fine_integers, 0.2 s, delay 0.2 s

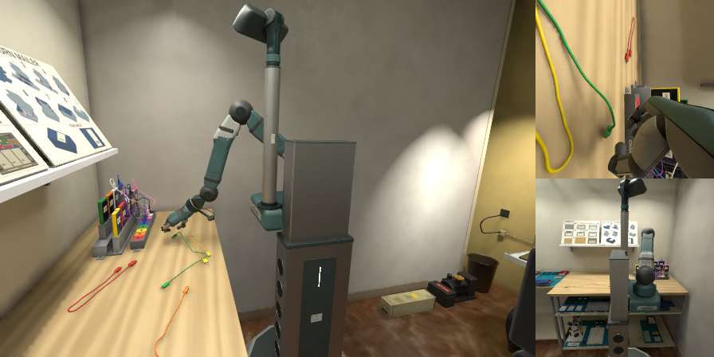R 199 527 39, 55 27 -79, -45 89 0, 16, tips 17 25 106, 17 69 108, 6 44 74. Base. Camera -939 441 501, 94 -28 -20, -28 -96 3
19902,52694,3950,-5738,24175,1922,1583,1694,2531,10646,1718,6854,10786,646,4376,7398,0,0,0

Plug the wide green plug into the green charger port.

19595,52564,1885,-7075,23502,1100,1381,1696,2623,10646,1718,6657,10736,648,4334,7360,1,0,0
